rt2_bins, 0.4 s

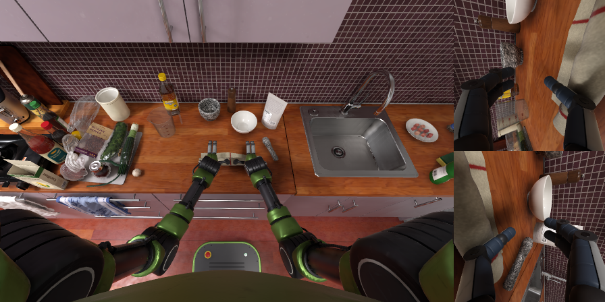R 611 -115 956, 92 0 -40, 40 0 92, 46, tips 0 -32 145, 12 32 147, -12 32 147. L 611 70 959, 92 0 -40, -40 0 -92, 49, tips 0 33 146, 12 -32 147, -12 -32 146. Base. Head 0 60. Camera 97 0 1829, 50 0 -87, 0 -100 0

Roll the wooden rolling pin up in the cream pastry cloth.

0 144 128 128 128 128 128 153 128 127 128 128 128 128 128 128 128 145 128 130 128 128 128 144 128 128 128 128 128 128 128 128 128 128 128 128 128 128
